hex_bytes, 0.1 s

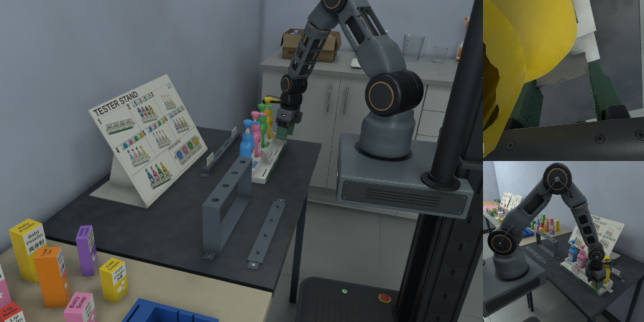R 171 550 1376, -10 99 4, 46 0 89, 52. Base. Camera 609, 1 44 90, 100 -2 0

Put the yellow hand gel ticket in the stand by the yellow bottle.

7FF7FF81B800800800887800800800
